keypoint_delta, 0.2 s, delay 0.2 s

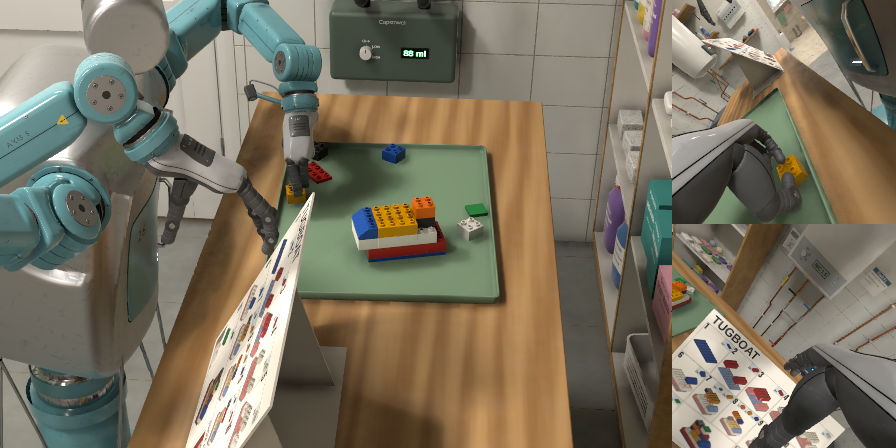R -147 716 1084, 0 100 0, 100 0 -9, 96, tips 15 -12 123, 21 106 124, 4 106 125. L -83 1014 1679, 0 100 0, -11 0 99, 7, tips 17 -30 107, 18 -62 107, 6 -44 64. Base. Camera 1036, -1 54 84, 100 1 0

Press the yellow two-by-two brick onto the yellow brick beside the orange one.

R500500500 L525470479501500493499500508t500496497i501505497m500499499 B500500500
